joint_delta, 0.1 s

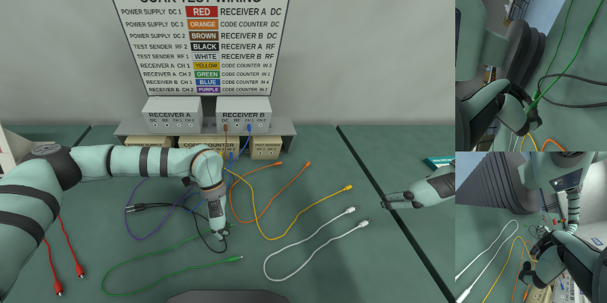R joints 99 121 -102 123 163 -74 -92, 331 -352 200, 32 12 -94, -33 94 1, 9, tips 15 24 90, 15 54 92, 6 37 62. L joints 78 38 -81 104 -88 82 45, 325 4 53, 3 -33 -95, 100 6 1, 1, tips 15 -28 90, 15 -47 92, 6 -37 54. Torso joints 228. Base. Head 0 39. Camera 152 -2 552, 68 0 -73, 0 -100 0

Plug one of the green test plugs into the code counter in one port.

Rt500500500i500501500m500500500 L495540526509512484566499t503480487i505519486m500500499 B500500500
